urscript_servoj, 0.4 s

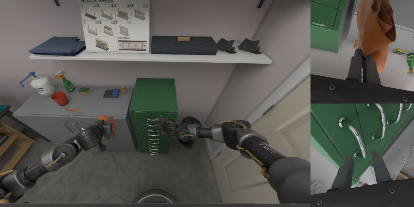R joints 52 16 -106 73 7 -32 11, 612 -13 895, 67 42 -61, -68 3 -73, 33. L joints 13 44 -43 129 -2 -79 62, 493 280 1055, 73 8 -68, -8 100 3, 5. Torso joints 943. Base. Head 0 48. Camera 129 2 1637, 67 0 -74, 0 -100 0
servoj([0.9121, 0.2766, -1.8428, 1.2672, 0.1288, -0.5590, 0.2001]) # right
rq_move(179) # right
servoj([0.2294, 0.7747, -0.7450, 2.2579, -0.0396, -1.3875, 1.0858]) # left
rq_move(244) # left
set_torso([0.943])
set_base([0.000, 0.000, 0.0000])
set_head([0.0012, 0.8388])

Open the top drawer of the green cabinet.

servoj([0.9117, 0.2780, -1.8436, 1.2698, 0.1290, -0.5614, 0.1990]) # right
servoj([0.2354, 0.7815, -0.7524, 2.2582, -0.0379, -1.3874, 1.0918]) # left
rq_move(239) # left
